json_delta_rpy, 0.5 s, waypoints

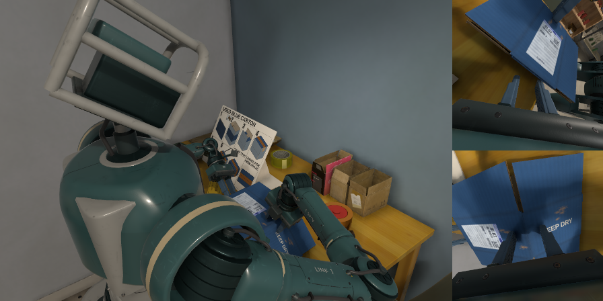R 421 44 104, 0 42 -91, 1 -91 -42, 45. L 410 266 92, -10 -76 -64, -88 -24 42, 30. Base. Camera -84 -494 756, 48 74 -46, 82 -57 -7

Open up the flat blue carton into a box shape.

{"right": {"position": {"x": -0.8, "y": -16.7, "z": 10.2}, "rotation": {"roll": 4.1, "pitch": 0.0, "yaw": 0.0}}, "left": {"position": {"x": -0.2, "y": 0.0, "z": 1.1}, "rotation": {"roll": 0.2, "pitch": -0.1, "yaw": 0.1}, "grip": 0.28}, "base": {"forward": -0.1, "left": 0.1, "turn_left": 0.0}}
